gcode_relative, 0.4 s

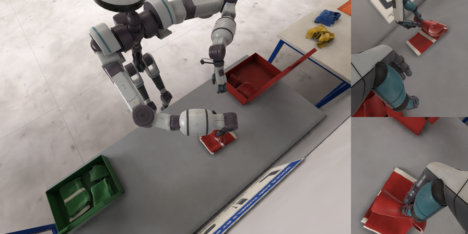R 790 95 934, -2 -40 -92, 2 92 -40, 1, tips 21 39 154, 29 60 154, 7 60 153. L 530 290 990, -10 4 -99, -97 22 11, 55, tips 21 -20 153, 30 -96 154, 6 -96 154. Base. Camera 954 -306 1988, -38 20 -90, 60 80 -7

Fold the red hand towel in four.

T1 G91 G1 X1.0 Y14.6 Z-13.2 A-1.4 B0.0 C-0.2 S0.0
T2 G91 G1 X0.0 Y0.0 Z0.0 A0.0 B0.0 C0.0 S55.6
